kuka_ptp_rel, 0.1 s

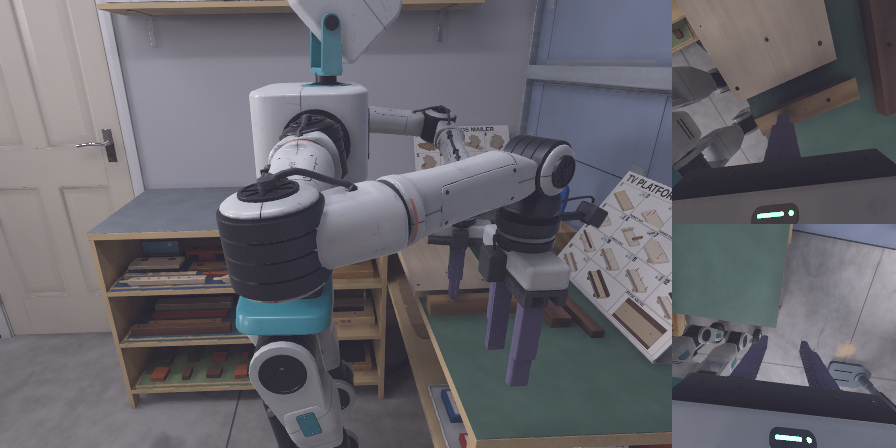R joints 100 98 -95 127 -88 94 29, 298 -419 173, 1 0 -100, 2 -100 0, 60. L joints 85 5 -103 100 83 -78 -7, 344 -44 55, 0 0 -100, 97 -23 0, 0. Torso joints 388. Base. Camera 71 -866 542, 1 93 -36, 100 -2 -2

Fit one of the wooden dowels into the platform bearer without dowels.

R: PTP_REL {A1 0.10, A2 0.24, A3 0.13, A4 0.42, A5 0.03, A6 0.13, A7 0.18}
L: PTP_REL {A1 0.91, A2 0.84, A3 0.81, A4 1.52, A5 0.65, A6 -0.76, A7 0.43}
L: GRIP(0.2)
